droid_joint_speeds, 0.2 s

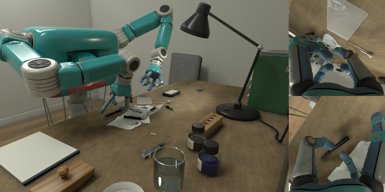R joints 77 22 -65 93 95 -99 85, 353 -16 28, -36 0 -93, 93 0 -36, 19, tips 0 -15 112, 82 0 118, 0 17 113, -85 0 117. L joints 125 76 -147 137 -126 0 -152, 359 191 65, 20 -64 -74, -22 71 -67, 6, tips 0 0 123, 20 0 91, 0 -19 91, -19 0 91. Torso joints 310. Camera 930 -500 315, -63 72 -31, 75 66 -1

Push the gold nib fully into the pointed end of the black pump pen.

[0.19, 0.06, 0.06, 0.17, -0.06, -0.10, -0.15, 0.88, 0.000, 0.001, -0.006, 0.032, 0.000, -0.020, 0.000, 0.000, 0.000, -0.022, 0.000, -0.021, 0.00, 0.00, 0.00, 0.00, 0.00, 0.00, 0.00, 0.95, 0.000, 0.000, 0.000, 0.000, 0.000, 0.000, 0.000, 0.000, 0.000, 0.000, 0.000, 0.000, 0.000]
